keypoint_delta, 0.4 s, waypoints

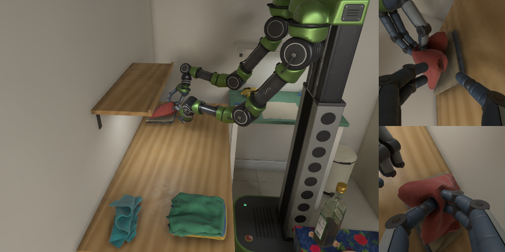R -128 772 1617, -71 61 -36, -70 -55 45, 2, tips 0 -13 144, 12 6 146, -12 6 146. L -82 804 1524, -48 33 81, 35 92 -17, 44, tips 0 31 146, 12 -30 147, -12 -30 146. Base. Camera 891, 0 51 86, 100 1 0

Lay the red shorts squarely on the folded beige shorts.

R500500500497497502503502498t500522489i500482490m500483491 L483508539497503497495494498t500500500i500500500m500500500 B500500500
